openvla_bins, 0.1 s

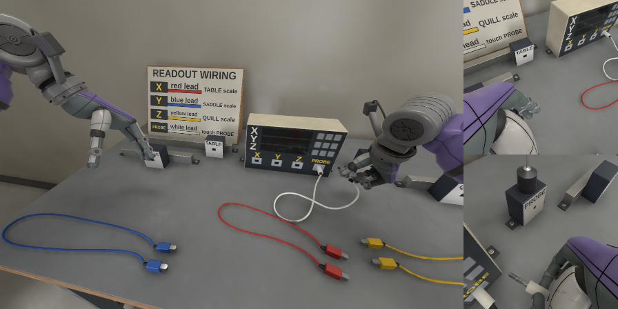R 313 71 456, -45 56 69, 89 30 34, 2, tips 21 35 106, 18 57 108, 7 46 62, -11 44 55. L -222 6 347, 27 96 1, -41 12 -90, 96, tips 15 12 123, 21 -106 124, 4 -106 125, -13 -107 122. Base. Camera 379, 0 -82 -58

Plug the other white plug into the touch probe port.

146 131 129 127 134 138 0 128 128 128 128 128 128 128 128 128 128 128 128 128 128 128 128 128 128 255 128 128 128 128 128 128 128 128 128 128 128 128 128 128 128
